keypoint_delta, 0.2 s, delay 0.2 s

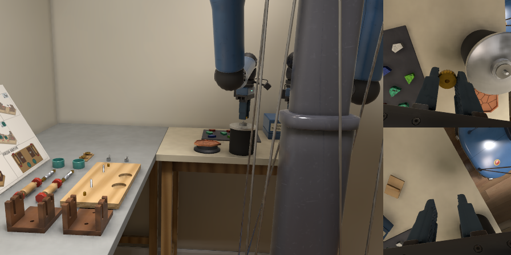R 397 262 1335, 0 100 0, -41 0 -91, 34. L 228 274 1434, 0 100 1, -47 1 -88, 27. Base. Camera 409, 1 22 97, 100 -3 0

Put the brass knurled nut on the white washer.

R500500500 L493481458516499519479500476 B500500500
